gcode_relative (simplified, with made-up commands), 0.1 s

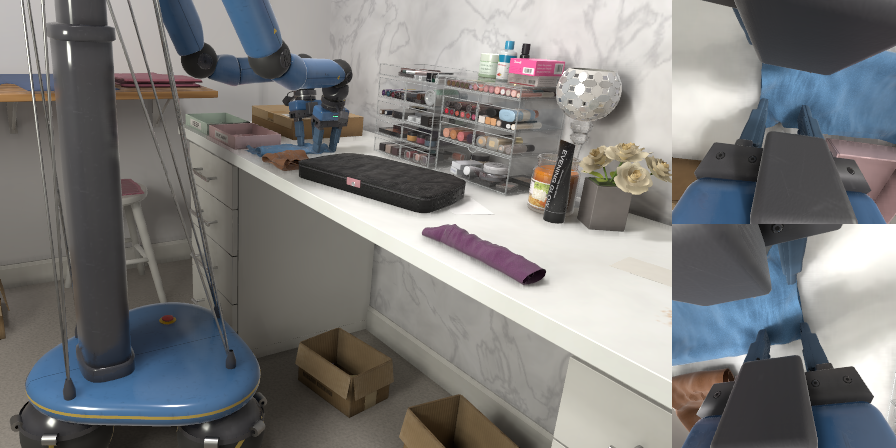R 544 72 767, 0 24 -97, 100 0 0, 45. L 537 153 767, 0 -25 -97, -100 1 0, 44. Base. Camera -372 -1405 1126, 52 79 -32, 84 -53 6

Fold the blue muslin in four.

T1 G91 G1 X-0.2 Y0.4 Z-1.0
T2 G91 G1 X0.0 Y0.0 Z-0.5
